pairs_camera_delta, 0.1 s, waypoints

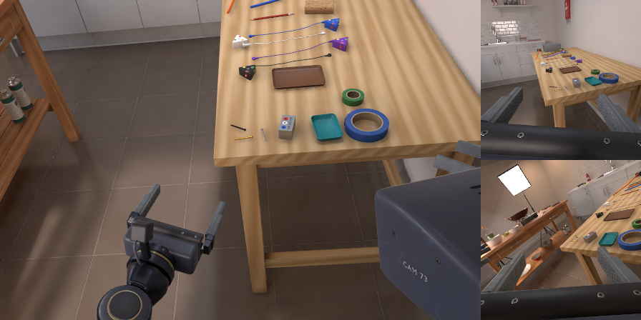R 366 -9 724, -73 -36 58, 67 -24 70, 103. L -90 70 717, 28 -62 73, 96 24 -15, 108. Camera 761, -9 -71 -70

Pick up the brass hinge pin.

R: position x=-55 y=-24 z=+72 rotation rx=-4.3 ry=-0.7 rz=-0.2 grip=-69 | L: position x=+12 y=-32 z=+81 rotation rx=-5.6 ry=+4.8 rz=+8.5 grip=-69
